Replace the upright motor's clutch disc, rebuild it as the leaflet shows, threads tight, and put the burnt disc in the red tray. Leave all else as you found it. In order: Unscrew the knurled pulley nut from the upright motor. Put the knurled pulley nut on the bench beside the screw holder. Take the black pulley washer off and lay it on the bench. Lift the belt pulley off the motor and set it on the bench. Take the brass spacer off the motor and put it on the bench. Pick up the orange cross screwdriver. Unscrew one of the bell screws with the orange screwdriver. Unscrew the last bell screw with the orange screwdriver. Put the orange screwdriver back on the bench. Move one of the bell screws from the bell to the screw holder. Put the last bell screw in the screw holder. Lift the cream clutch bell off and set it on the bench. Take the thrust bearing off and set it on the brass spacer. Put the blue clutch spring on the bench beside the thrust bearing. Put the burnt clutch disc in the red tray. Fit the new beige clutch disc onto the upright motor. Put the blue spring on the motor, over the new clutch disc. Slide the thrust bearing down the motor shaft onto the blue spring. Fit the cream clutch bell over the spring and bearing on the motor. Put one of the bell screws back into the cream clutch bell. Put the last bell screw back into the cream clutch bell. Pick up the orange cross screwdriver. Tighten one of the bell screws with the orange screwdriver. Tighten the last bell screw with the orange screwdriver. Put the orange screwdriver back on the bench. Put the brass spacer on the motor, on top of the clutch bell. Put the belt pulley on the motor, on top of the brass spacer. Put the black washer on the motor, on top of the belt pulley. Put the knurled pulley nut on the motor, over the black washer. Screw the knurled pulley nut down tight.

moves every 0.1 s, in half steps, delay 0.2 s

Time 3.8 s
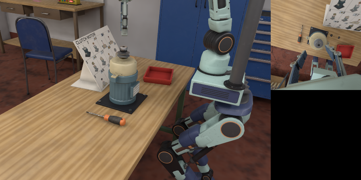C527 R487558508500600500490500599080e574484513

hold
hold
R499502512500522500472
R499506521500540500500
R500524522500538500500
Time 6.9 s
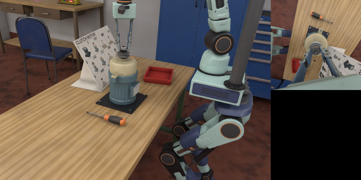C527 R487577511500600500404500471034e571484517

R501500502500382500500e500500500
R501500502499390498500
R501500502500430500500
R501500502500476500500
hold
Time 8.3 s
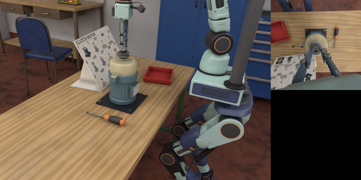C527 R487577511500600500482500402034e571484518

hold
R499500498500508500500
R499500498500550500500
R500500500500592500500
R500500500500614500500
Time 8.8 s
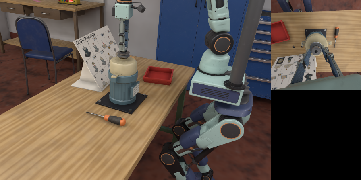C527 R487577511500600500479500402046e571484518

R500500500500618500500
R500500500500620500500
R500500500500618500500
R499500498500618500500
R500500500502616499500
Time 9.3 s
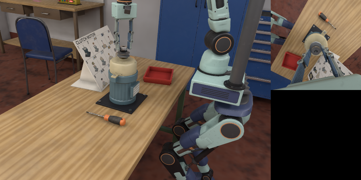C527 R487577512500600500406500465046e571484517

R500500500502618499500
R500500500500618500500
R500500500500618500500
R500500500500618500500
R500500500500618500500e500500487
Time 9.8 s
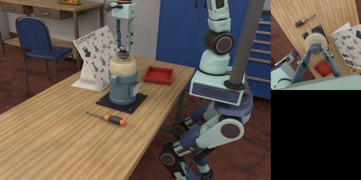C527 R487577511500600500427500568046e571484515

R502500499500618500500
R502500499500618500500
R501500502500618500500
R498500501500618500500
R499500498502620499500
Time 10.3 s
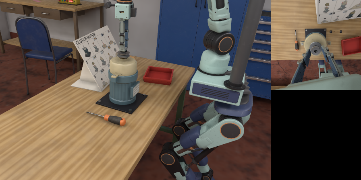C527 R487577511500600500528500596046e571484513

R500500500502620499500
R500500500500616500500
R501500502501616502500
R500500500501618502500
R500500500500618500500
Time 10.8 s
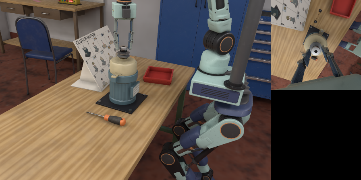C527 R487577511500600500599500517046e571485511

R500500500500620500500
R500500500500618500500
R500498500500608500460e499502485
R500500500500566500460
R499500498500522500460
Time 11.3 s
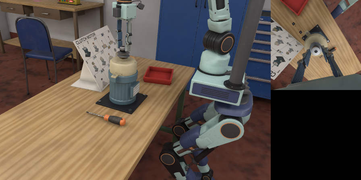C527 R487577511500600500559500419046e572485510

R501500502502504499462
hold
hold
R501500502500492500500
R501500502500452500500
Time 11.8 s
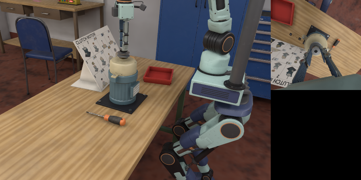C527 R487577511500600500532500405034e571485508

R501500502500408500500
R501500502500386500500
R501500502500382500500
R501500502500382500500
R501500502500382500500
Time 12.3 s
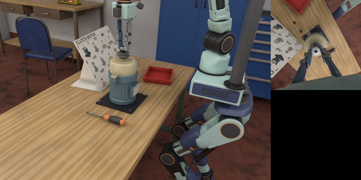C527 R487577511500600500579500438034e571485509

R501500502499382498500
R501500502499382498500
R501500502499380498500
R501500502499380498500
R501500502499382498500
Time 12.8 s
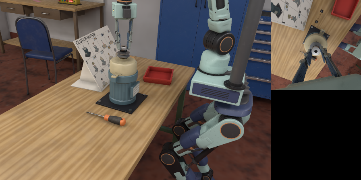C527 R487577511500600500591500542034e572484512

R501500502499382498500
R501500502499382498500
R501500502499382498500
R501500502499384498500
R501500502499382498500
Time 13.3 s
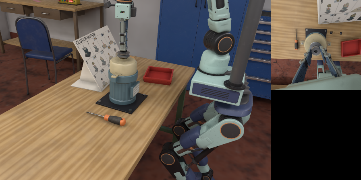C527 R487577511500600500501500600034e572484514

R501500502499382498500e499500498
R501500502499380498500
R501500502499380498500
R501500502499382498500
R501500502499382498500
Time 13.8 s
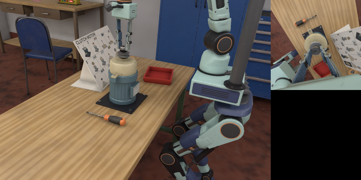C527 R487577511500600500411500546034e572484515

R501500502499382498500
R501500502499382498500
R501500502500382500500
R501500502500382500500
R501500502500390500500
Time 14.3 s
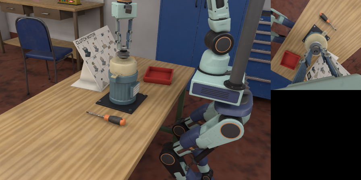C527 R487577511500600500419500441034e571484517

R501500502500432500500
R500500500500476500500
hold
hold
R501500502500500500512
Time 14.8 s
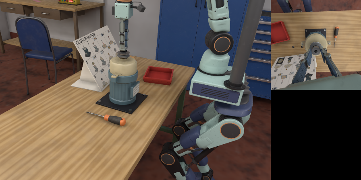C527 R487576511500600500481500402034e571484518

hold
R500500500
hold
R499500498500508500500
R500500500500548500500
